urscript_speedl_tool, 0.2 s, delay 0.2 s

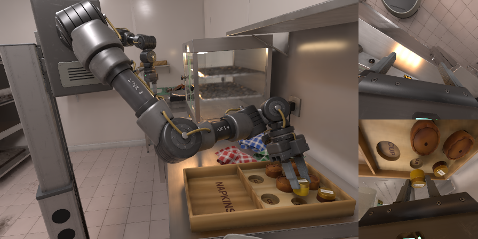R 309 365 520, 23 87 -44, 88 1 48, 37. L -179 231 1284, 0 100 0, -43 0 90, 110. Base. Camera 456, -2 30 95, 100 7 0

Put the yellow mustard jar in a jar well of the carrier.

speedl(in_tool([0.011, -0.002, 0.013, 0.00, 0.00, 0.00]), a=5) # right
rq_move(176) # right
speedl(in_tool([0.000, 0.000, 0.000, 0.00, 0.00, 0.00]), a=5) # left
rq_move(0) # left
set_base([0.000, 0.000, 0.00])
